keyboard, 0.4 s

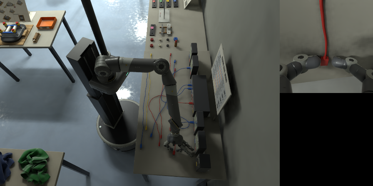R 137 1497 370, 0 89 -45, 97 -12 -22, 21, tips 0 -23 157, 30 125 157, 0 21 160, -30 125 157. Base. Camera 1507, -7 86 51, 100 8 0

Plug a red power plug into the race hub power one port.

> f3 x5 thumb 0 5 0 middle 0 -4 0
